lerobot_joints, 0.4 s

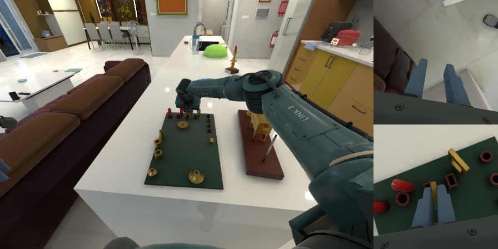R joints 93 21 -119 49 -100 57 72, 708 -292 62, 44 -29 -85, -56 -83 -1, 8. L joints 101 53 -105 78 -83 85 -51, 530 361 121, 0 1 -100, -97 -25 0, 27. Torso joints 446. Base. Head -22 38. Camera 109 -32 486, 73 -29 -62, -37 -93 0
{"right_j1.pos": 93.3, "right_j2.pos": 21.3, "right_j3.pos": -119.5, "right_j4.pos": 48.7, "right_j5.pos": -100.0, "right_j6.pos": 56.8, "right_j7.pos": 71.6, "right_grip.pos": 7, "left_j1.pos": 100.9, "left_j2.pos": 52.9, "left_j3.pos": -105.4, "left_j4.pos": 78.5, "left_j5.pos": -82.6, "left_j6.pos": 85.1, "left_j7.pos": -51.1, "left_grip.pos": 24, "t1.pos": 445.9, "forward.pos": 0.0, "left.pos": 0.0, "turn_left.pos": 0.0, "pan.pos": -21.9, "tilt.pos": 38.1}

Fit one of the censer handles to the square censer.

{"right_j1.pos": 94.2, "right_j2.pos": 21.7, "right_j3.pos": -119.3, "right_j4.pos": 49.4, "right_j5.pos": -99.8, "right_j6.pos": 57.5, "right_j7.pos": 71.5, "right_grip.pos": 0, "left_j1.pos": 100.9, "left_j2.pos": 53.0, "left_j3.pos": -105.4, "left_j4.pos": 78.5, "left_j5.pos": -82.7, "left_j6.pos": 85.1, "left_j7.pos": -51.1, "left_grip.pos": 24, "t1.pos": 446.0, "forward.pos": 0.0, "left.pos": -0.1, "turn_left.pos": 0.0, "pan.pos": -21.9, "tilt.pos": 38.1}
